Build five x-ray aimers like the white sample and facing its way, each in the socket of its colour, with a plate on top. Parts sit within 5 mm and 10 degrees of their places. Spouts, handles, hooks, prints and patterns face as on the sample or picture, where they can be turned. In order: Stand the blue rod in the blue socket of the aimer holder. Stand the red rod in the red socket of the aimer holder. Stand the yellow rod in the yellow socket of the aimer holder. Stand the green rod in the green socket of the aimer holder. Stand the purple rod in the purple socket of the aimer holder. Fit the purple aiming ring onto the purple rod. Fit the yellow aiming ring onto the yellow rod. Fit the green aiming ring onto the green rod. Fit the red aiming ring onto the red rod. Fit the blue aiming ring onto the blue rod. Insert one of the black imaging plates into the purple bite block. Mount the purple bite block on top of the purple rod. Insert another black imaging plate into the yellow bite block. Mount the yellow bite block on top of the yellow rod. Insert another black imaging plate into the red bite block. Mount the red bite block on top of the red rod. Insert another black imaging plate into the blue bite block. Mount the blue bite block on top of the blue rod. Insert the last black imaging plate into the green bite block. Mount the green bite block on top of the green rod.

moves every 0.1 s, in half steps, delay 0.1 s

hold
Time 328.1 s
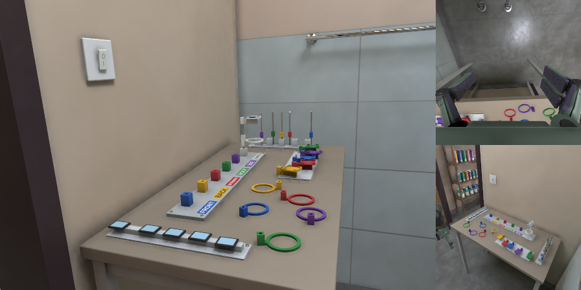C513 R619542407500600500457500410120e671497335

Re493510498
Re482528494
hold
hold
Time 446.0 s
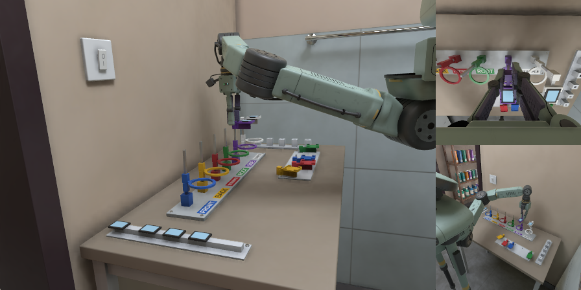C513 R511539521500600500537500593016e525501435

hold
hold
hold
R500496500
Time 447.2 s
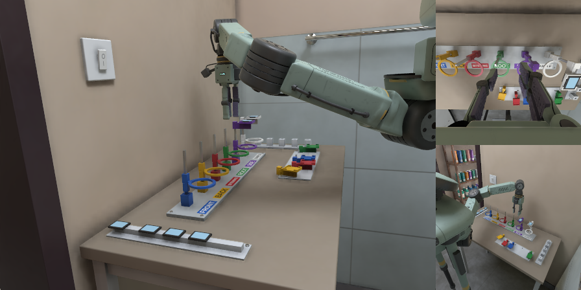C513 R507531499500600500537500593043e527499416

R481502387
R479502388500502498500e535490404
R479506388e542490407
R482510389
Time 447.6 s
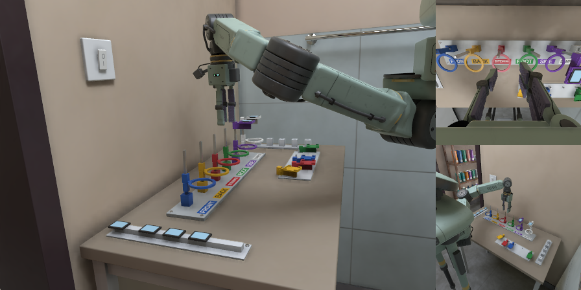C513 R503531474500600500537500593043e533499394

R480516391
R480520391e552498421
R481526393e555496426
R481530393498500500500
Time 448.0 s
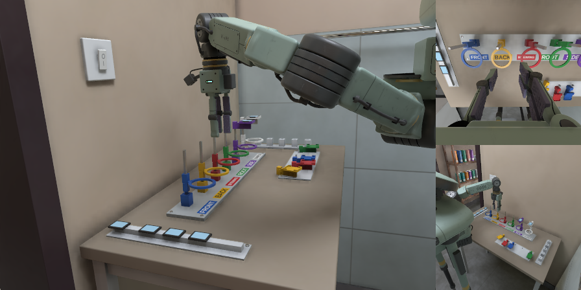C513 R499536451500600500538499593043e544501377

R479536394e552514437
R481540395e557506442
R483544395e553514447
R482546397
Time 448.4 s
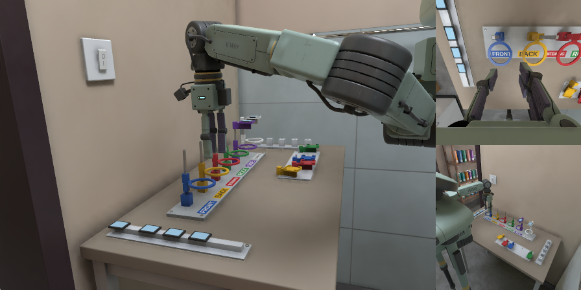C513 R495543431500600500538500593043e552503367

R480550398
R481548402
R483548403e542516469
R484546407e543500475
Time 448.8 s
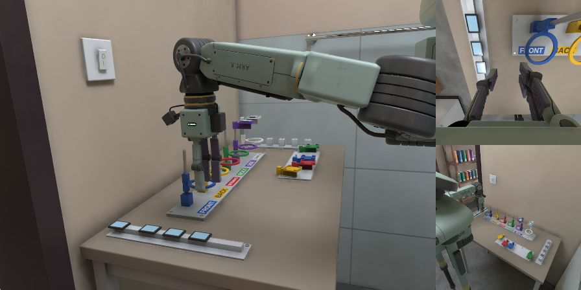C513 R491554409501600500538499593043e561510357

R485540419e534506479
R487536435e521516484
R494528460
R497520480
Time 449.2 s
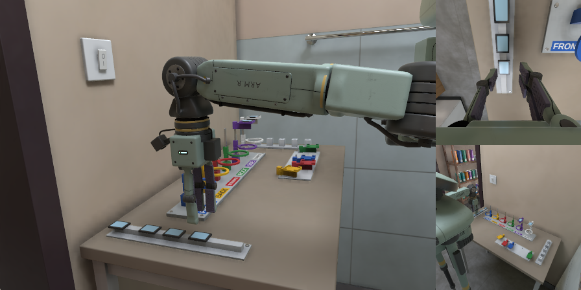C513 R488562393501600500537500593043e568512353

R500512492
R501508498
R500504500
R500502500
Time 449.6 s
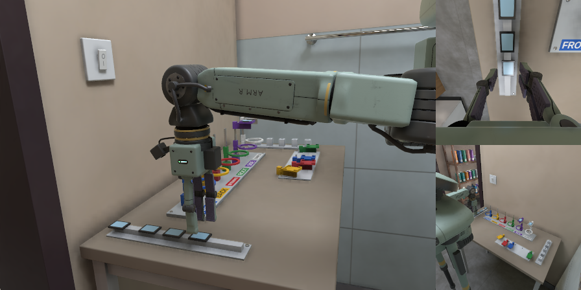C513 R488565391500600500537500593043e569514352

hold
hold
R500512500
R500524500
R500526500
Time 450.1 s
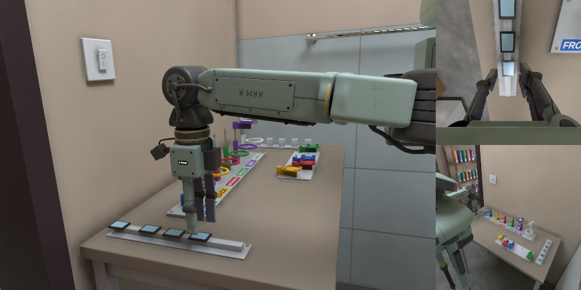C513 R488567391500600500537500593043e569515352

R500520500
R500512500
R500506500
R500502500
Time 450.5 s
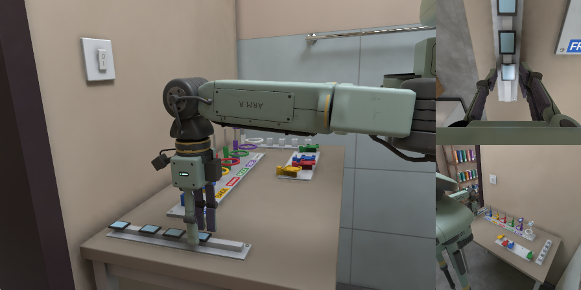C513 R489571391500600500537500593043e569517351

R500500500500500500482
hold
hold
hold
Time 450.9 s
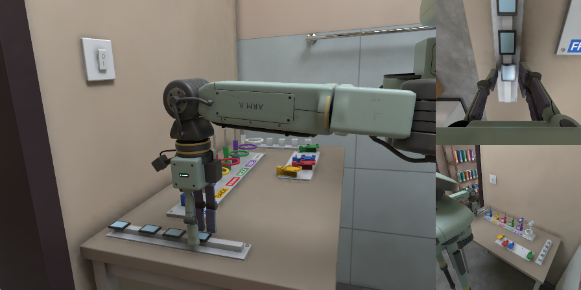C513 R489571391500600500537500593035e569517351

hold
hold
hold
hold
R500486500
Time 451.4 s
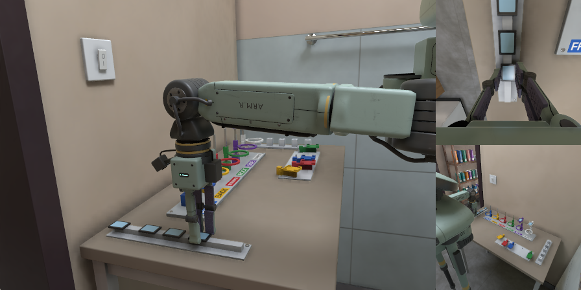C513 R488571391500600500537500593028e569517351

R503472503
R516468523500502500500
R533472547
R548482566500504500500
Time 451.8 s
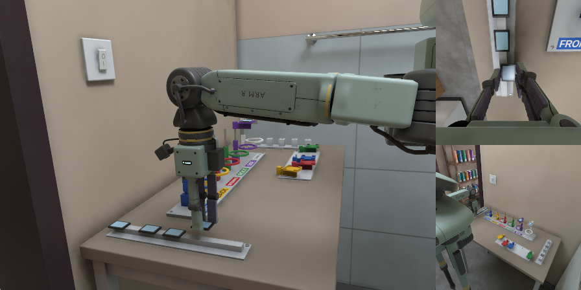C513 R492565396500600500538500592028e570513352

R558488582500506500500
R561496585502508500500
R562498587502508500500
R562498589501508498500
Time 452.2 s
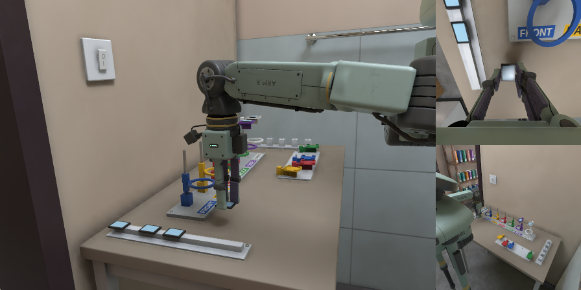C513 R505563414499600500543501590028e570510352

R562498587501508498500
R562498587501508498500
R562498587502508500500
R562498589502508500500
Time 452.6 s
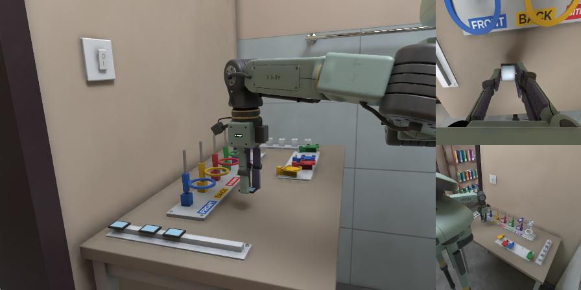C513 R518562433500600500548501587028e565506356

R565498591502508500500
R562498587501508498500
R562498587500508498500
R562498587502508500500e442486556
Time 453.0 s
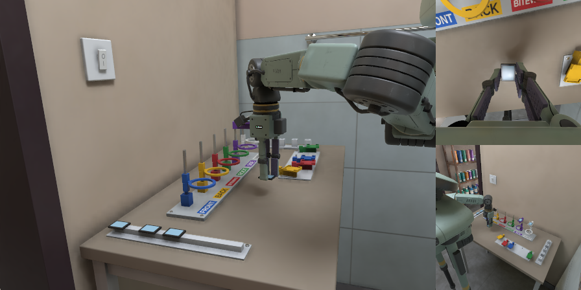C513 R530562450500600499553501585028e558502362

R562496589502508500500e427512562
R562496587502508500500e428510572
R556500581502508500500e441494577
R548500568e446508572
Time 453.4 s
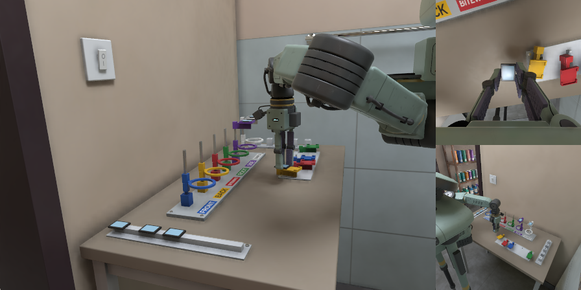C513 R545562471499600500559501581028e541500381

R539502554501502498500e452520562
R526504537500502498500e469508541
R514506521e485500529
R508506508
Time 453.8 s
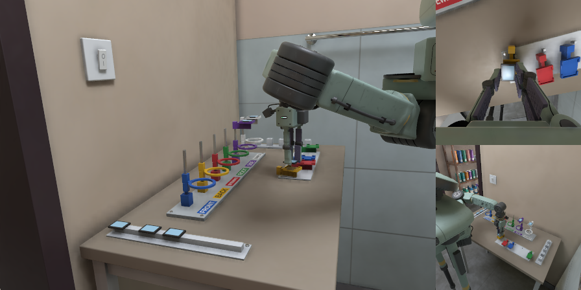C513 R552562479500600499560501580028e534502391

R502506501502500500500
hold
R500502500
hold
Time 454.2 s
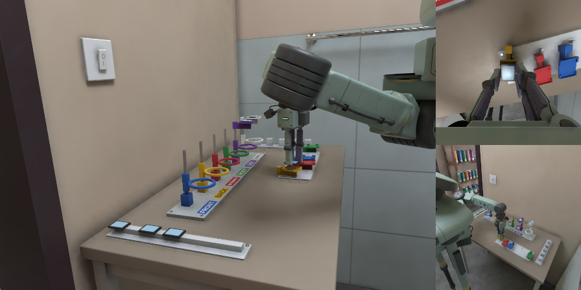C513 R552563480500600500560500580028e534503391

hold
R500508500
R500516500
R502514500
R501508498
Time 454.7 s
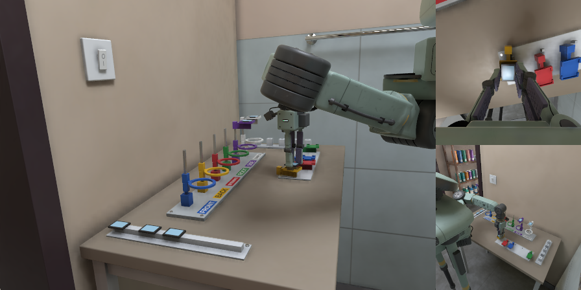C513 R552565480500600500560500580028e533504391

hold
hold
hold
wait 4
R500500500500500500510
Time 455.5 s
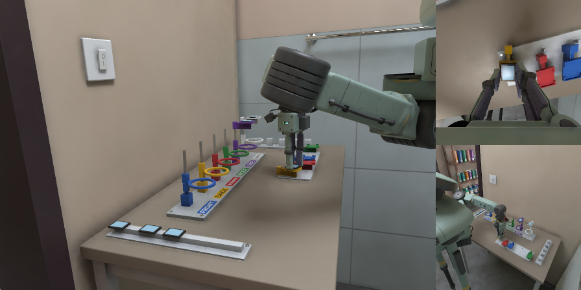C513 R552566479500600500560500580028e533504391

R500500500500500500506
hold
hold
R500496500
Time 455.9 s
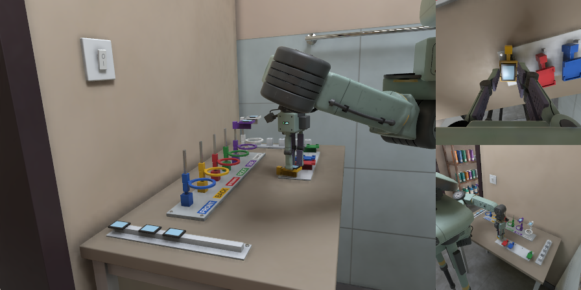C513 R552566479500600500560500580034e533504391

R500492500
R500492500
hold
hold
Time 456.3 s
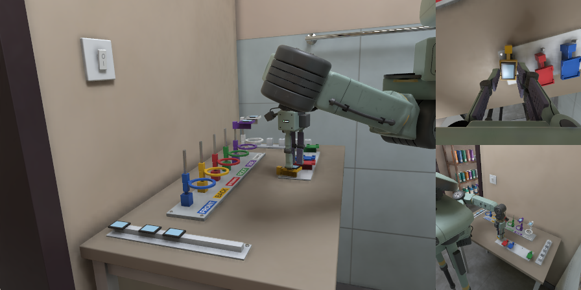C513 R552565479500600500560500580034e534503391

hold
R500500500500500500479
hold
hold
hold
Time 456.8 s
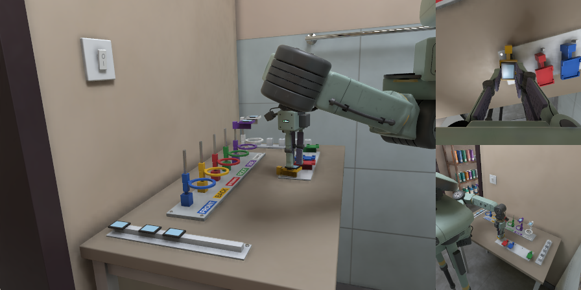C513 R552565479500600500560500580019e534503391

hold
hold
R500504500
R500512500
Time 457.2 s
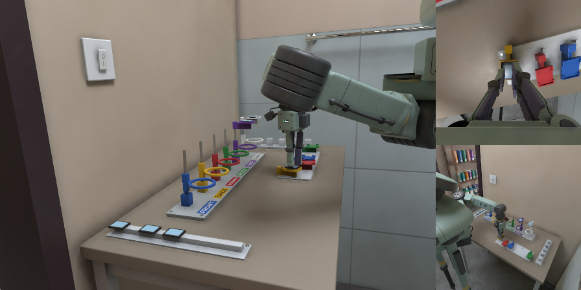C513 R552565479500600500560500580013e533503391

R500518500
R500520500
R500518500
hold
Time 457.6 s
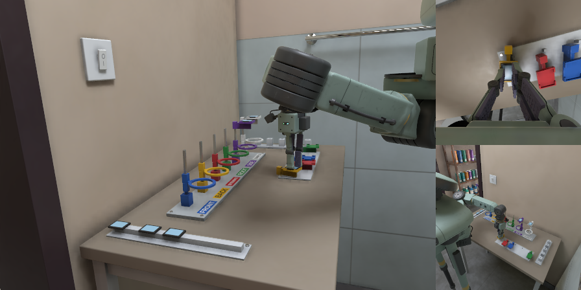C513 R552566479500600500560500580013e533504391

hold
R500506500
R499494502500500500514
R490480509
R479472516
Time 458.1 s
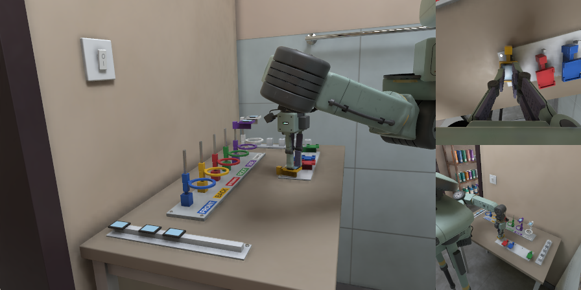C513 R552566480500600500560500580016e533504391

R465482525
R457494532
R463500526
R477500516
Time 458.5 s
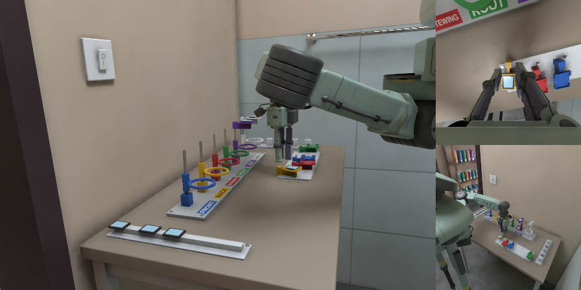C513 R544562486500600500560500580027e531503396

R490502509
R499506502
R502506500
hold
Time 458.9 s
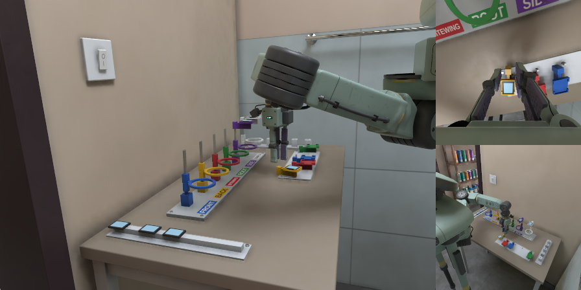C513 R542563487500600500560500580027e531503397

hold
hold
R500514500
R500530500
R500532500
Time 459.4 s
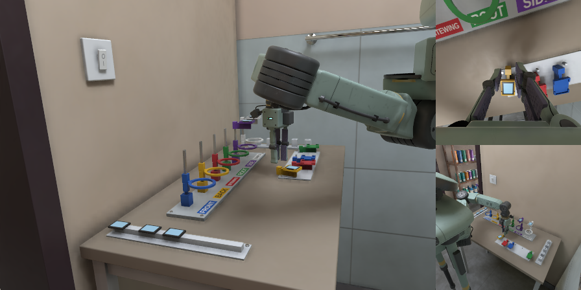C513 R542565487500600500560500580027e530504397

R500526500500500500473
R500514500
R500506500
R500502500
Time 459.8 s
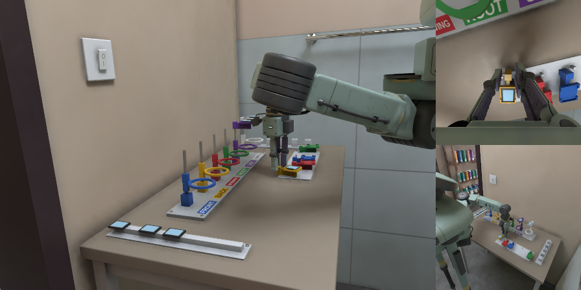C513 R542570487500600500560500580022e530505397

hold
hold
hold
hold
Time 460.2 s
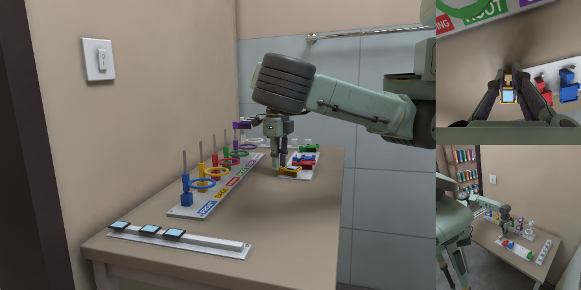C513 R542570487500600500560500580013e530505397

R500486500
R498470499
R485456491
R468444481500496500500
